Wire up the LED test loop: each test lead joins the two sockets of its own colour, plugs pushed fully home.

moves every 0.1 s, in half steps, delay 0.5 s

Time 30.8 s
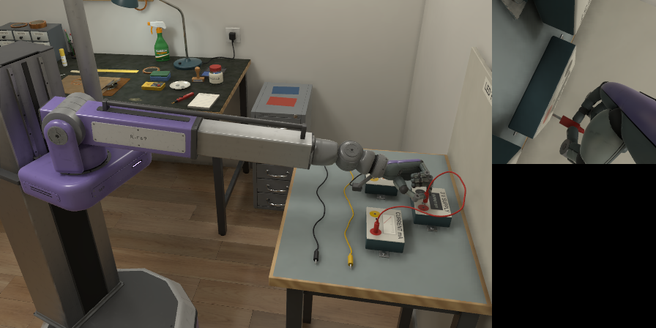C532 R615680492552532421584496553000t519537603i519559604m507533571r492529565l483531557e541659519

R497498500491502503500
R497500500491502503500t499502499i501495497m500500501
hold
R497500500
R497502500
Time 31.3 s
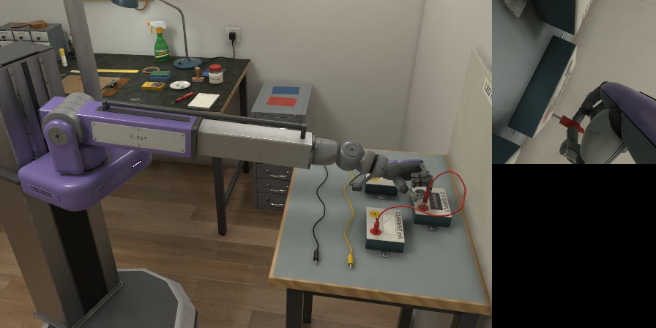C532 R615680492552531420584497554000t519537603i519559604m507533571r492529565l483531557e541658519

R497504500
R497504500
R497504500
R497502500
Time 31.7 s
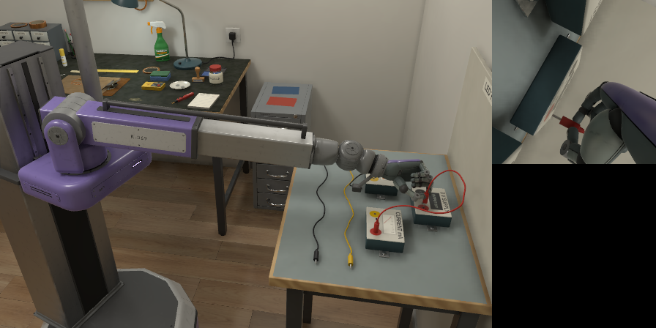C532 R615680492550528418585501553000t519536604i519559604m507533571r492529565l483531557e541659520

hold
hold
R499498499
hold
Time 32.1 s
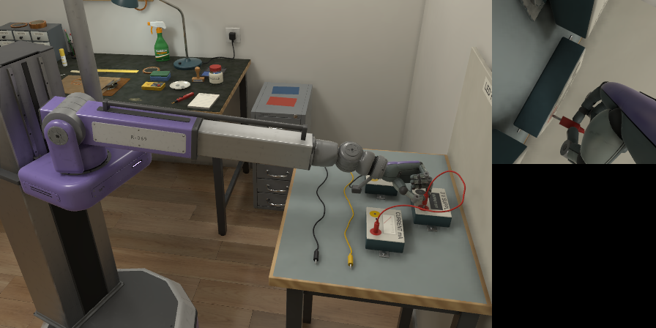C532 R615682492550528418585501553000t518536604i519559604m507532571r492529565l483531557e541660520

hold
hold
R497500500t500504498i501494496m500500501l501500502
Rt500508496i502491494r500501500
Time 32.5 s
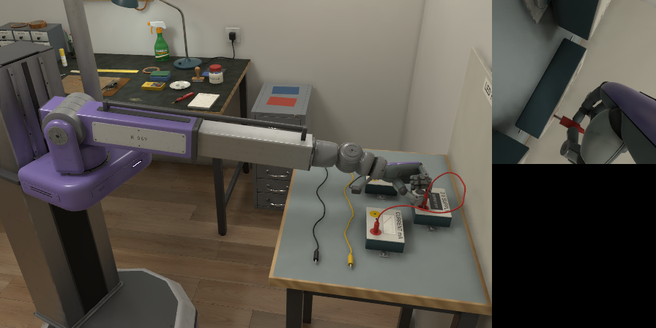C532 R615682493550528418585501553000t518536604i519559604m507532571r492529565l483531557e541661521

R499502499t501510494i503488492r500501499
Rt501511494m500500499l501500501
R497502497t502513492i503488492r499500498
R496502499t502516490i503486491l500501500
R496504499t503518488i504484489m500500499
